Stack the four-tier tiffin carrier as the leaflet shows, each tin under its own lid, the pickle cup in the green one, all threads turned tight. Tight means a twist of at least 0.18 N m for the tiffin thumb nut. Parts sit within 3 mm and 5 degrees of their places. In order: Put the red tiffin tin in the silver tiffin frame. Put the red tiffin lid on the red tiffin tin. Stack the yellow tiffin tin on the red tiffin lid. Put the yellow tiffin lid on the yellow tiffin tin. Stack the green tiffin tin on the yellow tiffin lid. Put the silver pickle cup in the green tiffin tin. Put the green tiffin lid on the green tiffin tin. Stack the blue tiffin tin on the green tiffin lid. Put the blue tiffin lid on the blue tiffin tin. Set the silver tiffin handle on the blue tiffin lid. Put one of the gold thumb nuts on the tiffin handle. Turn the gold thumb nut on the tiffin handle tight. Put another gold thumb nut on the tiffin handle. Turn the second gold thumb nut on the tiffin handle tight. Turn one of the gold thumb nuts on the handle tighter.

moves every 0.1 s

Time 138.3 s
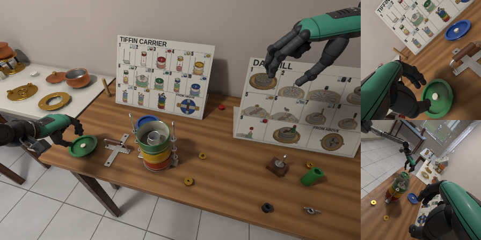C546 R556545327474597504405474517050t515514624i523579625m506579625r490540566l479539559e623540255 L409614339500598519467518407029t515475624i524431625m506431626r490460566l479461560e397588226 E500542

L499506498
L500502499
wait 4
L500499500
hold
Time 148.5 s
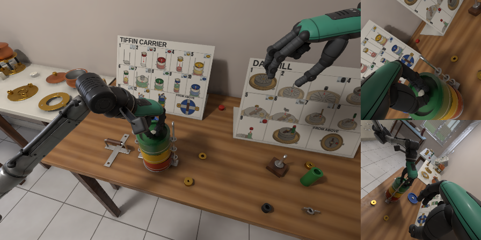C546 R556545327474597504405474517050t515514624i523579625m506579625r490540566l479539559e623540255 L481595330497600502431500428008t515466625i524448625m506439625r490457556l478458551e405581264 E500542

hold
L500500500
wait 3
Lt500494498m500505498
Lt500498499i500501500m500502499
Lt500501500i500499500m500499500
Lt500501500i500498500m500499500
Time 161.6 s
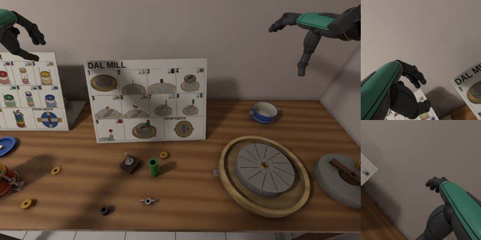C546 R573551365487592538470460587096t515472614i521621615m504622616r488622612l472616594e623544254 L406545359500585552499552415032t515477624i524430625m506430625r490460566l479461560e388572251 E500542

R513539513496503497500t500509506i500494505m500494504r500494504l500495504
R516545514495504497500t500506503i500495503m500495503r500495503l500497503
R516546514495504497500t500502501i500498501m500499500
R515546515496504497500t500495496i500495502m500497501r500497502
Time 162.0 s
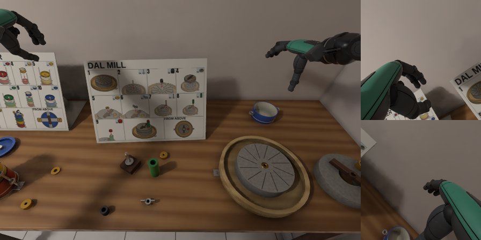C546 R580570371492595532473468591096t515479618i521615619m504616620r488616616l472612597e621548256 L406545359500585552499552415032t515477624i524430625m506430625r490460566l479461560e388572251 E500542

R515546515496504497500t500494496i500499501m500498501
R515546515495503497500t500501500m500499501
R516546515495503497500
R516546515496504497500t500504503
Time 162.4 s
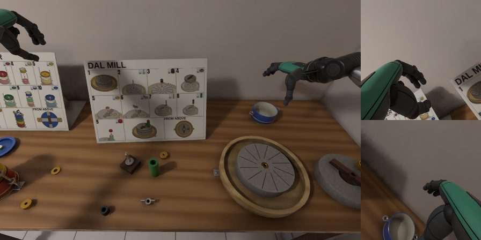C546 R587590377497597525477475594096t515478617i521614620m504615620r488615617l472612597e616555261 L406545359500585552499552415032t515477624i524430625m506430625r490460566l479461560e388572251 E500542

R515545514496504496500t500502501i500498500m500499500
R513540512496503497500t500505502i500496502m500498501e488509513
R511532511497503497500t500501500i501500499m500500501
R508523508i501502499m500501500
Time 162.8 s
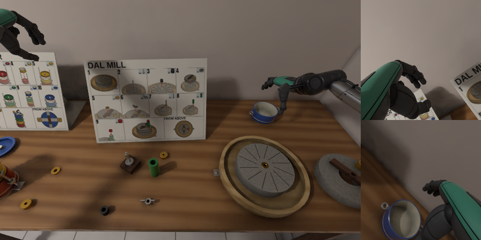C546 R592607382503598519480482596096t515481619i521612620m504614621r488615617l472612597e611559267 L406545359500585552499552415032t515477624i524430625m506430625r490460566l479461560e388572251 E500542

R505514505499502499500i500502499
R503506502
hold
hold
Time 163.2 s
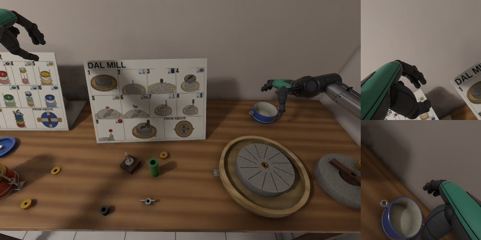C546 R593609383503598518481483597096t515480618i521614620m504615621r488615617l472612597e609560268 L406545359500585552499552415032t515477624i524430625m506430625r490460566l479461560e388572251 E500542

R498505501496499499500
R495512503492499498500
R493516504490500497500
R493517504490500497500
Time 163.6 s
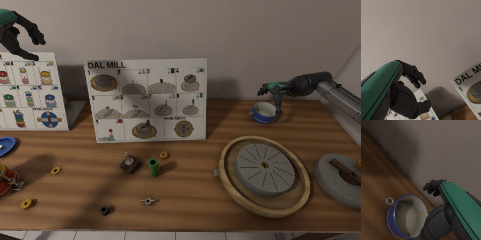C546 R591615384506600507481495598096t515480618i521614620m504615621r488615617l472612597e605561273 L406545359500585552499552415032t515477624i524430625m506430625r490460566l479461560e388572251 E500542

R495516502493500498500
R497516500496500499500
R499516499
R500514500
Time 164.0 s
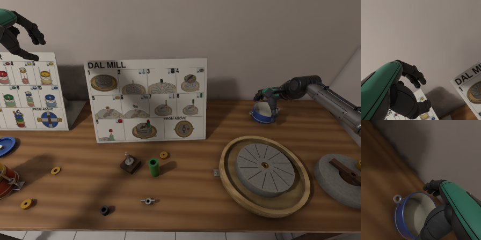C546 R590621384507600501480500598096t515480618i521614620m504615621r488615617l472612597e600562277 L406545359500585552499552415032t515477624i524430625m506430625r490460566l479461560e388572251 E500542

R501508500
R500503500
hold
hold
Rt500501502i500498502m500497502r500498502l500498501
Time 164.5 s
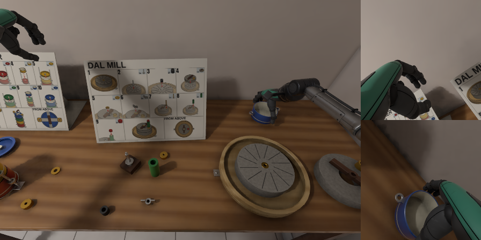C546 R590623384507600501480500598096t515480618i521614620m504615621r488615617l472612597e599563277 L406545359500585552499552415032t515477624i524430625m506430625r490460566l479461560e388572251 E500542

Rt500504503i500495503m500495503r500495503l500496503
Rt500505503i500493504m500495503r500495503l500496503
Rt500507503i500493503m500494502r500494503l500495503
Ri500494503m500494502r500495502l500494504
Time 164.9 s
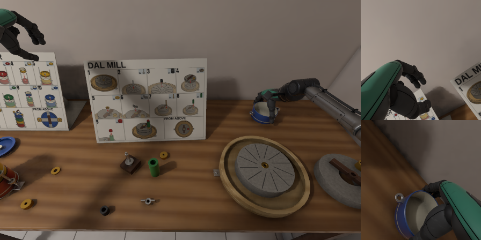C546 R590623384507600501480500598096t515485622i521608623m504609624r488609621l472607601e599563277 L406545359500585552499552415032t515477624i524430625m506430625r490460566l479461560e388572251 E500542

Rt500506502i500499500m500495501r500495501
Rm500496501r500495500
Rt501498499m500495500r500495500l501498501
Rm500495500r500495500l501497502
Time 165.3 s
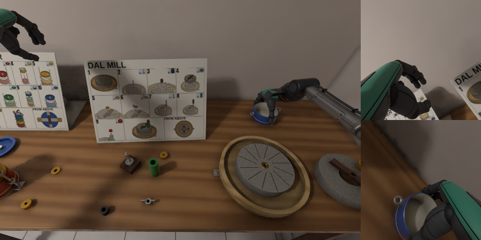C546 R590623384507600501480500598096t515488623i521605624m504602625r488602621l472602603e599563277 L406545359500585552499552415032t515477624i524430625m506430625r490460566l479461560e388572251 E500542

Rm500495500r500495500
Rt500499500m500495500r500495500l500497502
Rm500495500r500495500l500496502
Rt500507502i500498501m500499500r500499500l500498501
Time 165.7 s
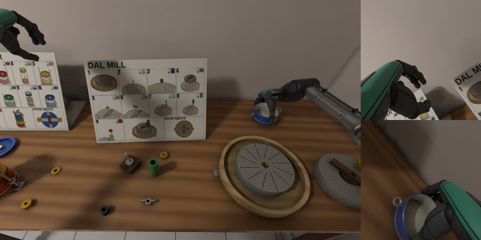C546 R590623384507600501480500598096t515484622i521603625m504597625r488595621l472598606e599563277 L406545359500585552499552415032t515477624i524430625m506430625r490460566l479461560e388572251 E500542

Rt500517504i500493502m500498500
Rt500523504i500490502m500496500
Rt500519503m500494500r500497501
Rt500522505i500487501m500487500r500495501l500497501
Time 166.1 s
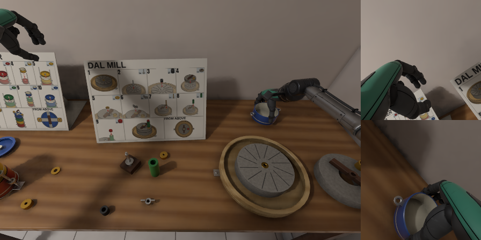C546 R590623384507600501480500598094t516491623i521599626m504599625r488597621l472597606e599563277 L406545359500585552499552415032t515477624i524430625m506430625r490460566l479461560e388572251 E500542

Rt499521504m500486500l500495502
Ri500491501
R500500500t500525505i500493501m501488500r500497500
R500496500
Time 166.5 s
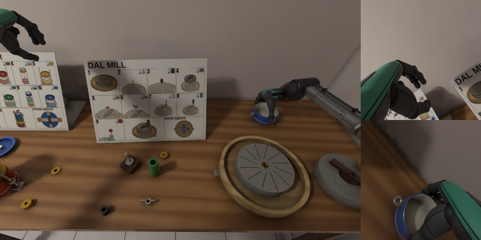C546 R590623384507600501480500598094t516488623i521596626m504598625r488596622l472592608e599563278 L406545359500585552499552415032t515477624i524430625m506430625r490460566l479461560e388572251 E500542

R499489500
R495478498
R489469495t498524504i499492501r500496500
R476466490500501500500
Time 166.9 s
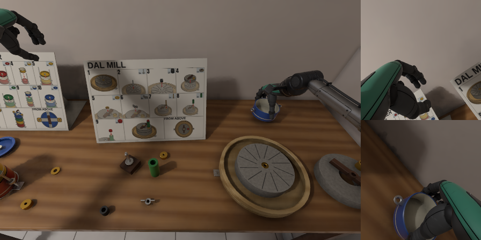C546 R588615383507600501480500598095t516488623i521597626m504599625r487597622l472592608e602561276 L406545359500585552499552415032t515477624i524430625m506430625r490460566l479461560e388572251 E500542

R464469485500502500500
R457473482500502500500t497522504i500491501m500486500r501495501e508494495
R455475481500502500500
R454475481500502500500
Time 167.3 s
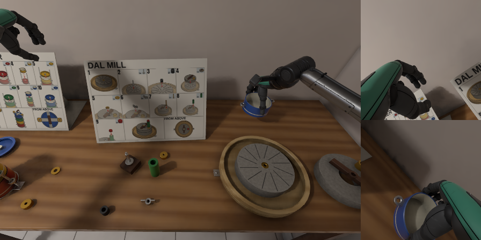C546 R571603376507600502483499599094t515488623i521596626m504599625r488596622l472592608e606559274 L406545359500585552499552415032t515477624i524430625m506430625r490460566l479461560e388572251 E500542

R454475481499503500500
R455475482
R455475482500502500500i499493501m501487500r500497500
R454475482500502500500
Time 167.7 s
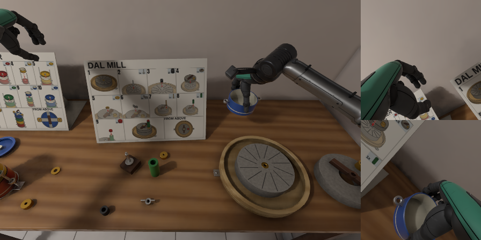C546 R552593368508600502487499599094t515488623i521596626m504599625r488596622l472592608e603559277 L406545359500585552499552415032t515477624i524430625m506430625r490460566l479461560e388572251 E500542

R454474481499502500500e485496515
R455475481499502500500e483494517
R455475482500502500500
R455475482500502500500
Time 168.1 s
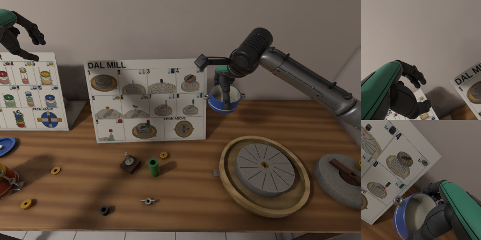C546 R535584361508600501490499599094t515488623i521597626m504599625r487596622l472592608e595557284 L406545359500585552499552415032t515477624i524430625m506430625r490460566l479461560e388572251 E500542

R455475481500502500500
R455475481500502500500
R455475481499502500500
R455475482499502500500
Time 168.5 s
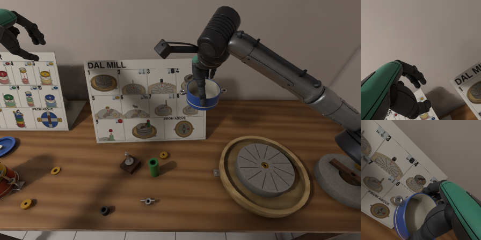C546 R515573353507600501493499600094t515488623i521597626m504599625r487596622l472592608e582555292 L406545359500585552499552415032t515477624i524430625m506430625r490460566l479461560e388572251 E500542

R455475482500503500500e463486517
R456476482e462483515
R458477482500502500500e465479512
R465480485e473476509
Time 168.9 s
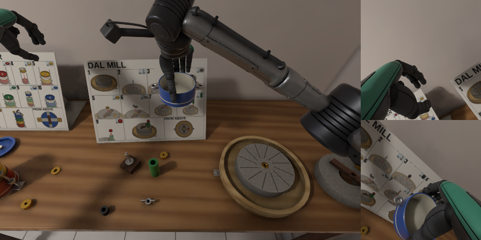C546 R494562345507600500497500600094t515488623i521597626m504599625r487596622l472592608e567548298 L406545359500585552499552415032t515477624i524430625m506430625r490460566l479461560e388572251 E500542

R473485488500501500500t498521504i499492501r501496500e481476507
R483490492e488482504
R490493496e493488502
R495495498e497493501
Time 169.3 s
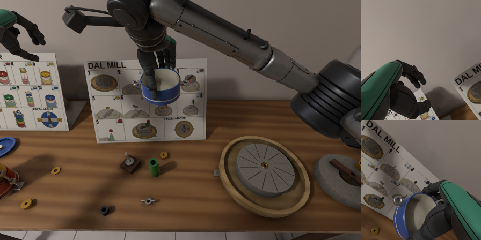C546 R485557341508600500498500600094t515488623i520597626m504599625r488596622l472592608e561540300 L406545359500585552499552415032t515477624i524430625m506430625r490460566l479461560e388572251 E500542

hold
hold
hold
hold
B499502500
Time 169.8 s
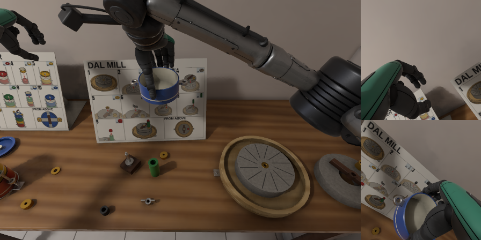C546 R485557341507600500498500600094t515488623i520597626m504599625r488596622l472592608e560539300 L406545359500585552499552415032t515477624i524430625m506430625r490460566l479461560e388572251 E500542

B498506500
B498510500
B497514500
B495519500
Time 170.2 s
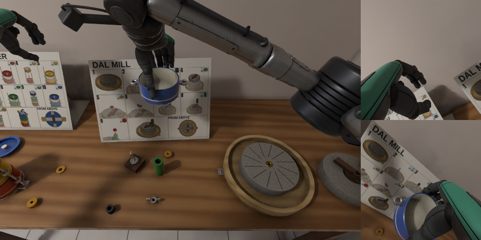C546 R485557341507600500498500600094t515488623i520597626m504599625r488596622l472592608e561539300 L406545359500585552499552415032t515477624i524430625m506430625r490460566l479461560e389572251 E500542

R499500500500501500500 B494523500
B493527500
R499499499 B492530500
B491534500
